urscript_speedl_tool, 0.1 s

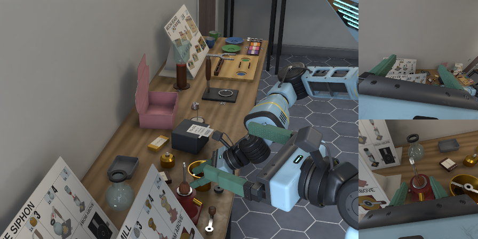R 36 848 1123, -81 58 11, 13 -1 99, 58. L 79 392 586, -76 7 65, 63 -16 76, 110. Base. Camera 1792, -1 50 87, 100 2 0

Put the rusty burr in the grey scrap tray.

speedl(in_tool([-0.039, -0.004, 0.126, 0.00, 0.00, 0.00]), a=5) # right
rq_move(120) # right
speedl(in_tool([0.000, 0.000, 0.000, 0.00, 0.00, 0.00]), a=5) # left
rq_move(0) # left
set_base([0.000, 0.000, 0.00])
